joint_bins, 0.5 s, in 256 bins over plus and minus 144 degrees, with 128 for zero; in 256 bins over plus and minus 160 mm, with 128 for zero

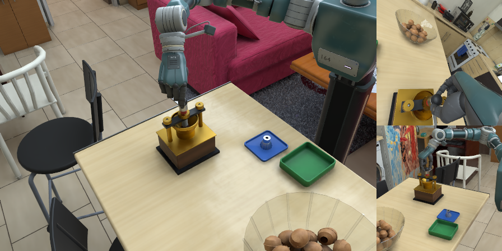R joints 110 58 -100 96 109 -60 -13, 569 -184 209, -1 -1 -100, 66 75 -1, 10, tips 18 29 124, 16 64 125, 7 45 63, -10 43 56, -22 41 51. Torso joints 678. Camera 1013 424 796, -45 -59 -67, -76 65 -7

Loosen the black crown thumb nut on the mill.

118 116 140 106 142 100 79 0 127 121 130 127 134 130 128 128 128 128 128 128 128 128 128 127
